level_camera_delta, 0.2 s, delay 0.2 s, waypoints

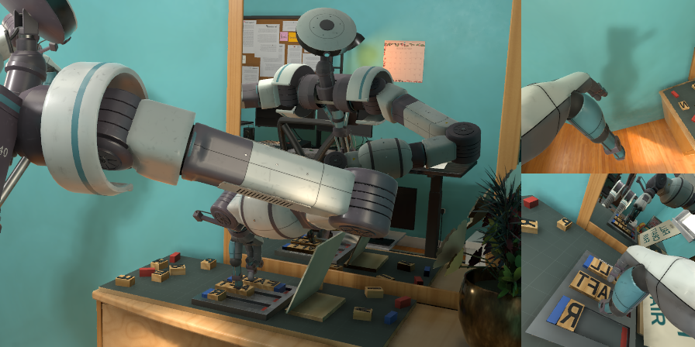R -24 576 1651, 0 100 0, 46 -1 89, 29, tips 21 24 153, 22 92 155, 9 55 92. L -597 164 1883, 0 100 0, -25 0 -97, 119, tips 22 14 152, 30 -130 154, 6 -130 154. Camera 649, 1 17 98, 100 -3 0

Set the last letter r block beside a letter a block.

R466478530500458500510t500493500i499507500m500500500 L501500499500501500500
